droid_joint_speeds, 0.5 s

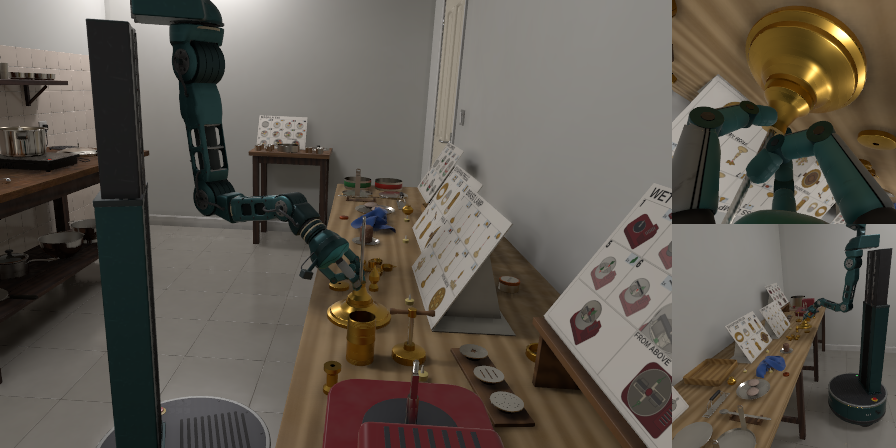R joints 52 2 100 -3 -45 -133, 411 -330 78, 59 -6 -81, -5 99 -11, 25, tips 0 -17 143, -19 -11 99, -21 12 158. Torso joints 744. Base. Camera 29 -1378 535, 29 92 -26, 96 -29 4

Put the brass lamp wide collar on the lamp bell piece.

[0.00, 0.00, 0.00, 0.00, 0.00, 0.00, 0.64, 0.000, -0.070, 0.016, 0.000, 0.000, 0.000, -0.049, 0.028, 0.004, 0.000, 0.000, 0.000, 0.000]
